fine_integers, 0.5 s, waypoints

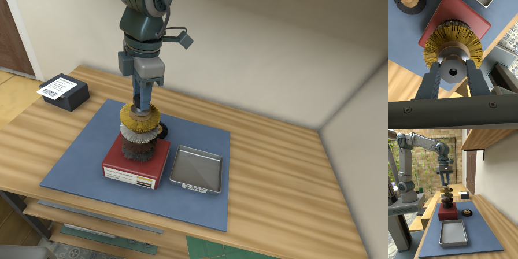R 437 -263 293, 0 0 -100, -86 -50 0, 34. Camera 51 -317 605, 70 -16 -70, -1 -98 22
43662,-26265,29277,-27224,15655,-29,3435

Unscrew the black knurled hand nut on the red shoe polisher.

43594,-26220,29436,-27213,15690,111,4935
